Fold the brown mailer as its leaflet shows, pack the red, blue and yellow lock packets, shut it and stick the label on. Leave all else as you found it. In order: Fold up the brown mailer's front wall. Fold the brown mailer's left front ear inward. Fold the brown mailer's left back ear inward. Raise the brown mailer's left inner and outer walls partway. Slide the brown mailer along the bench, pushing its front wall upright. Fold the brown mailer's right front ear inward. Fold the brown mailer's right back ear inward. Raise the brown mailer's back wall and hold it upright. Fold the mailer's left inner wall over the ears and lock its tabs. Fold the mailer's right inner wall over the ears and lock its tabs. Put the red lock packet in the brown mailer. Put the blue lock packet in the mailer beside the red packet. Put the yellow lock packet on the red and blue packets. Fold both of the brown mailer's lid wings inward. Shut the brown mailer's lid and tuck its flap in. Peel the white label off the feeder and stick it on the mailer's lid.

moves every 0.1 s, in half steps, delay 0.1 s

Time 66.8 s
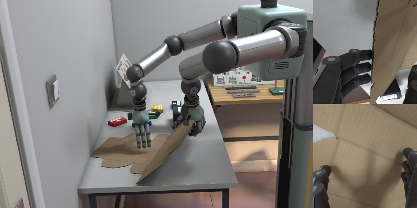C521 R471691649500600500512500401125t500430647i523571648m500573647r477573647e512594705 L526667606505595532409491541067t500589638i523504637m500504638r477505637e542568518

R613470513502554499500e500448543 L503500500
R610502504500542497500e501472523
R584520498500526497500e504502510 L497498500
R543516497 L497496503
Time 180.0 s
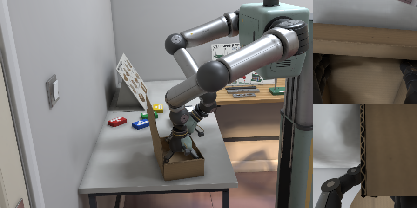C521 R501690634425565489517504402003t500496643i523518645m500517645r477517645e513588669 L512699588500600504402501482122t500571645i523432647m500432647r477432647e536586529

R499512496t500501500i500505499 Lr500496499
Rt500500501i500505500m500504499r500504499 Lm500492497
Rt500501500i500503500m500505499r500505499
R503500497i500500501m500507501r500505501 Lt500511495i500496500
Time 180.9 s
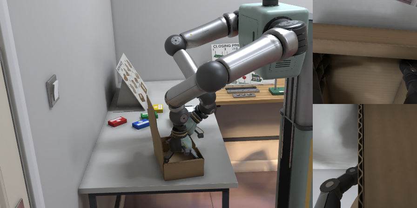C521 R501691633425565490517504401016t500493645i523523646m500527645r477525645e513589668 L512699588500600504402501482121t500570645i523431647m500431646r477431647e536586529

hold
Rt500501499
Rt500495500i500495501m500494501r500495501
R499486496497498500500t500481500i500498501m500494502r500497502e490488516
R496468493493496498500t500475500i500503501m500499502r500501502e488476537 Lt500512496
R496462495496498493500t500477499i500508500m500505501r500506501e482456537
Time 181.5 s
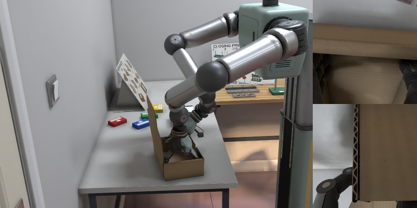C521 R501689633425565488518502402021t500484645i523521646m500523646r477522646e512588670 L512699588500600504402501482121t500570645i523431647m500431646r477431647e536586529

R500464500501500483500t500485500i500510500m500509500r500509500e482440540 Lt500512495i500496498r500496499
R503464500505500466500t500490500i500511500m500511500r500511500e482430577 L507498499503502503500
R503462500509500450500t500491500i500512500m500511500r500512500e486438611 L506468498503500503500
R504460499511498437500t500490500i500512500m500512500r500512500e493438602 L500458500m500492498
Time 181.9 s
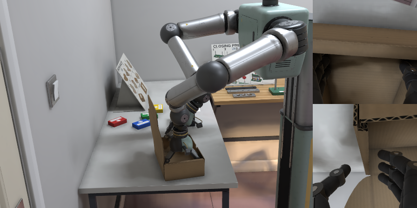C521 R500682632439578490518501402049t500465645i523532647m500532647r477532647e509577681 L512698588500600504402501482121t500570645i523431647m500431647r477431647e536586528

R507460499512498431500t500489500i500512500m500512500r500512500
R507462499513500430500t500488500i500512500m500512500r500512500 Lt500512495
R504466502513500430500t500489500i500510500m500510500r500510500 Lm500492497
R503478500509500450500
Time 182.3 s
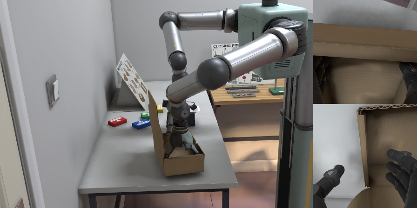C521 R502674632484599498519501402075t500453645i523546647m500546647r477546647e508566696 L512694588499600505402500482121t500571645i523431647m500431647r477432647e537583526

R501490502504500478500 L501498502r500495498
Li500495498
hold
Lm500491496
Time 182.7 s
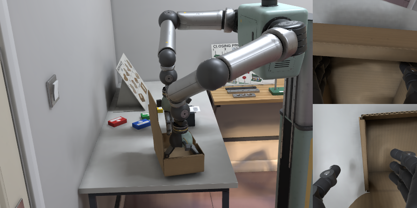C521 R502672632500600500519500402085t500448645i523550647m500551647r477550647e508564697 L512694588499600505402500482121t500571645i523431647m500431647r477432647e537583526

hold
R501502502 Lr500495498
R503502503 L500500503t500513495
hold
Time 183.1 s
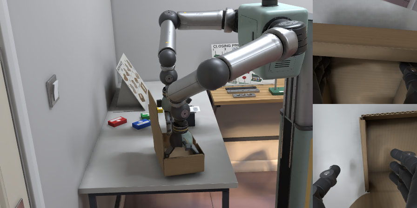C521 R502672633500600500519500402085t500448645i523550647m500551647r477550647e508565697 L512694588499600505402500482121t500570645i523431647m500431647r477431647e537583526

R503500503 L503498503i500494498
R501500502
Lr500494498
hold
L503500500
L503506500
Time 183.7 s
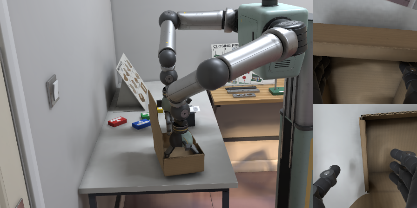C521 R502673633500600500519500402085t500448645i523550647m500551647r477550647e508565697 L512694588499600505402500482121t500570645i523431647m500431647r477431647e537583526

L503510500
L501514502
L500516500
L500516500
